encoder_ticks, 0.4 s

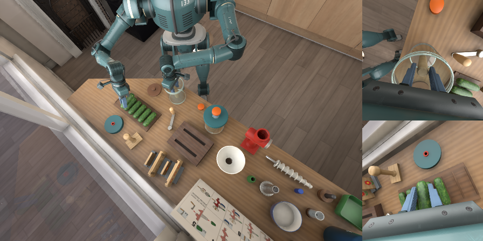R joints 57 46 -46 106 -133 101 88, 539 -280 120, 43 -15 -89, -69 -69 -22, 29. L joints 89 14 -88 92 -90 92 143, 435 -7 100, -1 0 -100, 91 -42 -1, 33. Torso joints 408. Base. Camera 906 170 885, -33 -15 -93, -7 99 -14
2698,2569,1524,3254,533,3195,3052,29,3061,2204,1048,3094,1020,3094,3676,33,408,0,0,2048

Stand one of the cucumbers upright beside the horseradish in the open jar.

2745,2471,1594,3125,625,3157,3079,25,3090,2203,1071,3090,1049,3123,3676,33,408,0,0,2048
